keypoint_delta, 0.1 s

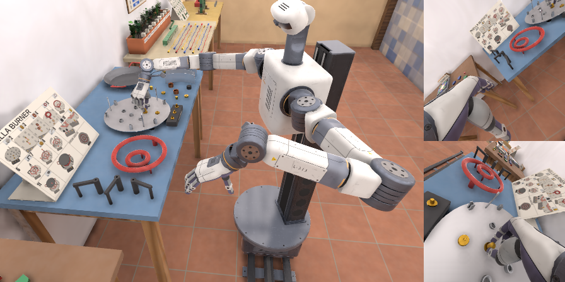R -364 767 1235, 0 100 0, -36 0 -93, 3, tips 16 34 124, 16 60 125, 6 45 69, -10 41 62, -22 40 56. L -7 597 526, 0 100 0, 98 0 -20, 96, tips 15 12 123, 21 -106 124, 4 -106 125, -13 -107 122, -28 -104 102. Base. Camera 819, 0 63 78, 100 1 0

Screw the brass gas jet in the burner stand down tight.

R500500500503500505499500494t501496499i500504500m500500499r500500500l500500500 L500500500 B500500500
